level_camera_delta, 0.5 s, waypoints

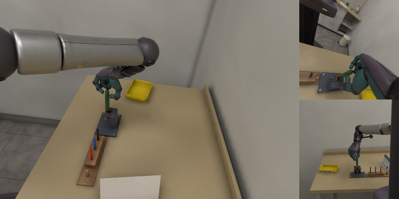R -99 443 573, -4 100 2, -88 -5 48, 14, tips 17 26 107, 17 67 109, 6 44 71, -10 41 63, -21 39 57. Camera 582, 7 61 79, 99 -12 0

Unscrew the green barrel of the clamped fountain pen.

R504498497501653501499t500501500i500500499m500499502r500499503l501499502
